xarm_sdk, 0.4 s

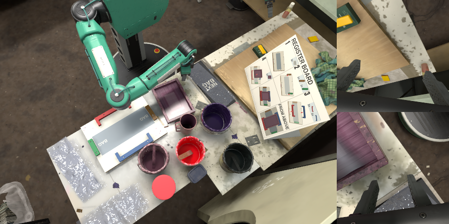R 445 40 56, -2 0 -100, -87 50 2, 50. L 452 609 209, 28 31 -91, -73 68 1, 110. Base. Camera 895 -392 1056, -29 22 -93, 59 81 1
right.set_servo_cartesian([445.2, 39.8, 55.8, 179.1, -0.5, -119.7])
right.set_gripper_position(388)
left.set_servo_cartesian([451.5, 609.5, 208.9, 179.6, 24.9, -133.1])
left.set_gripper_position(850)
base.move(0.0, 0.0, 0.0)

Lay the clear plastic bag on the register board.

right.set_servo_cartesian([455.0, 115.5, 53.0, 179.2, 0.0, -92.2])
left.set_servo_cartesian([451.5, 609.4, 208.9, 179.5, 24.9, -133.2])
